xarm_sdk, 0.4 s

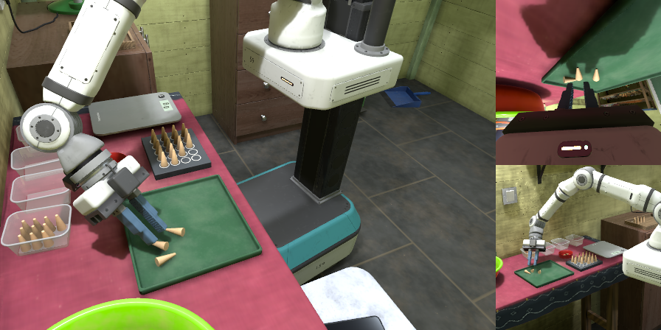R 608 316 45, -38 57 -73, -83 -56 -1, 19. Base. Camera 715 721 506, -46 -64 -62, -83 56 4
arm.set_servo_cartesian([608.3, 315.6, 44.9, -179.6, 43.3, -55.5])
arm.set_gripper_position(150)
base.move(0.0, 0.0, 0.0)

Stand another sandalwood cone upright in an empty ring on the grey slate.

arm.set_servo_cartesian([605.8, 314.9, 36.5, -180.3, 43.6, -56.1])
base.move(-0.1, 0.0, 0.0)
